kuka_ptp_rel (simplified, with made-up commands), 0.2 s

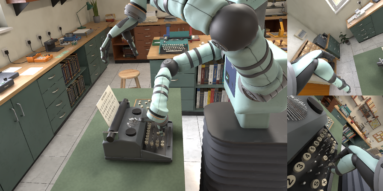R joints 80 8 -90 76 138 -139 -115, 365 -3 75, 0 0 -100, -26 -96 0, 4, tips 14 26 105, 14 49 106, 6 37 56. L joints 138 72 -99 97 134 -115 115, 469 241 544, 0 0 -100, -87 -50 0, 81, tips 13 10 103, 18 -89 104, 3 -90 105. Torso joints 321. Base. Camera 306 888 746, 14 -88 -46, -99 -12 -7

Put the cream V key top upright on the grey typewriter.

R: PTP_REL {A1 -0.06, A2 0.25, A3 -0.07, A4 0.46, A5 -0.04, A6 0.10, A7 0.15}
R: GRIP(0.0)
